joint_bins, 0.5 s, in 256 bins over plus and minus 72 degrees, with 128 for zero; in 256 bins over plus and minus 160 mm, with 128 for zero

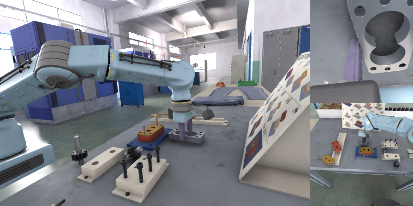R joints -90 -71 -120 58 -84 91 -153, 316 -623 27, -1 0 -100, 100 -9 -1, 58. Torso joints 500. Camera -171 -785 237, 87 46 -18, 45 -89 -8

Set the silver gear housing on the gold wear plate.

134 144 133 147 134 131 192 169 128
